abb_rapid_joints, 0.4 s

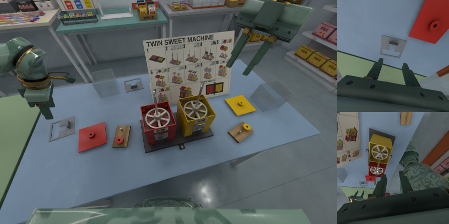R joints 132 45 -103 97 -80 113 60, 445 -174 320, -29 31 -91, -71 -70 -1, 34. L joints 126 64 -128 102 -129 112 -67, 454 451 125, -16 33 -93, -91 -41 2, 52. Torso joints 254. Base. Head 0 54. Camera 176 0 498, 59 0 -81, 0 -100 0
T_ROB_R: MoveAbsJ [131.9,44.8,-103.5,96.6,-80.1,112.9,60.3], vmax, fine, tool0;
T_ROB_R: g_MoveTo 33.8;
T_ROB_L: MoveAbsJ [126.1,64.0,-127.9,102.3,-129.5,111.6,-67.3], vmax, fine, tool0;
T_ROB_L: g_MoveTo 52.4;
Set_torso [253.6];
Set_base [0.0,0.0,0.0];
Set_head [0.1,53.9];

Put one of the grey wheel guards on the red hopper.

T_ROB_R: MoveAbsJ [145.5,58.4,-112.7,114.2,-98.7,116.2,58.9], vmax, fine, tool0;
T_ROB_L: MoveAbsJ [115.4,62.5,-126.7,99.3,-130.1,101.7,-60.6], vmax, fine, tool0;
Set_base [0.1,-0.1,0.0];
